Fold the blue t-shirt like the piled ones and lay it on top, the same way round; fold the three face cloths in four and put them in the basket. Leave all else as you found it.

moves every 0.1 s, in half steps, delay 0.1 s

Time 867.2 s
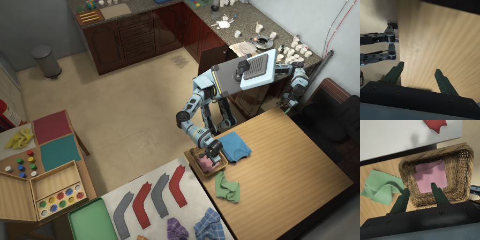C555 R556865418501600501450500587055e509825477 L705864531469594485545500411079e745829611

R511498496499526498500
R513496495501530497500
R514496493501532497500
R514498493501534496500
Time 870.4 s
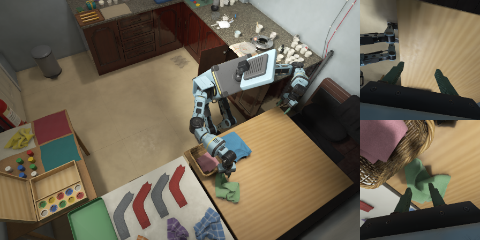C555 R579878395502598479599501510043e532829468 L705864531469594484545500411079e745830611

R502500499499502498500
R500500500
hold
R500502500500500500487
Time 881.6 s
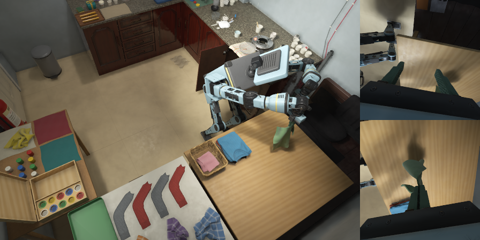C555 R690824464508599488552486416002e622799502 L732864543469594484545500411079e771830623

hold
hold
hold
hold
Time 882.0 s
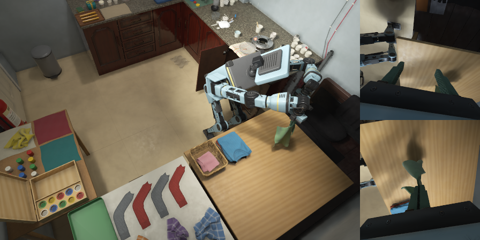C555 R691824465507599488552486415002e624799503 L733864544469594484545500411079e773830624

hold
hold
R500500500
hold
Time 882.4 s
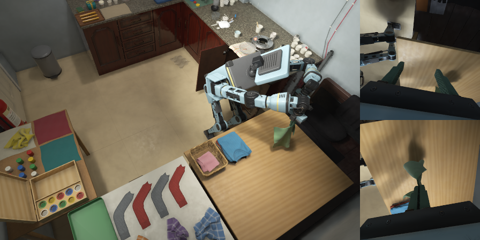C555 R691824465507599488552486415002e624799503 L733864543469594484545500411079e773830624

hold
hold
hold
hold
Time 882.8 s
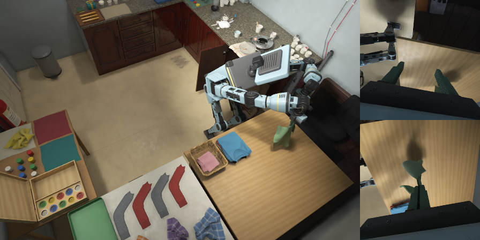C555 R692824465507599488552486415002e624799503 L733864543469594484545500411079e773830624

hold
hold
hold
hold
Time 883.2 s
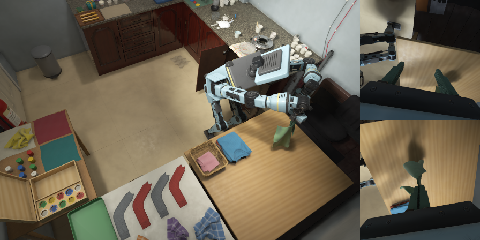C555 R692824465507599488552486415002e624799503 L733864543469594484545500411079e773830624

hold
hold
hold
hold
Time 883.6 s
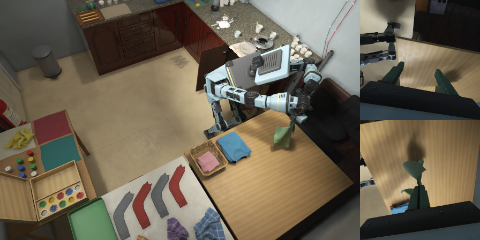C555 R692824465507599488552486415002e624799503 L733864543469594484545500411079e773830624

hold
hold
hold
hold
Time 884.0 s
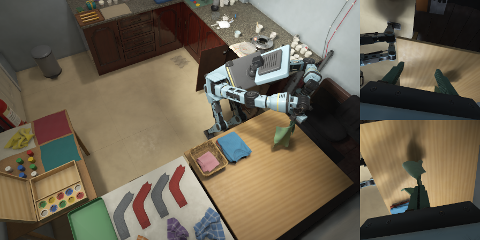C555 R692824465507599488552486415002e624799503 L733864543469594484545500411079e773830624

hold
hold
hold
hold
